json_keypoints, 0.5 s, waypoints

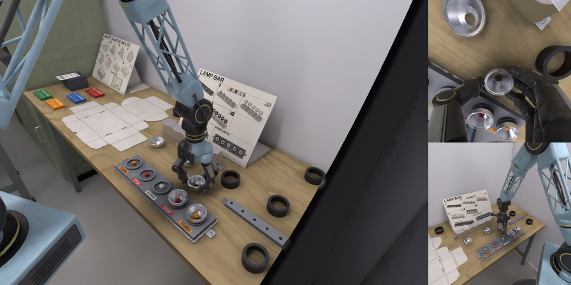R 523 -252 887, 0 -3 -100, 16 -99 3, 58, tips 0 -43 176, 30 24 178, 0 38 178, -30 24 178. Camera -55 -470 1487, 79 22 -58, 30 -95 4
{"arm": {"points": [523.5, -248.9, 1007.0, 517.2, -213.9, 886.0, 529.7, -290.6, 888.1], "thumb": [0.0, -42.7, 175.8], "index": [30.3, 24.5, 178.3], "middle": [0.0, 38.3, 177.8], "ring": [-30.3, 24.4, 178.1]}}

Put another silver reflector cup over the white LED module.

{"arm": {"points": [509.5, -226.7, 1046.9, 501.5, -199.9, 926.0, 519.1, -260.3, 927.8], "thumb": [0.0, -34.1, 174.6], "index": [30.3, 19.5, 177.1], "middle": [0.0, 34.1, 177.2], "ring": [-30.3, 20.0, 177.0]}}
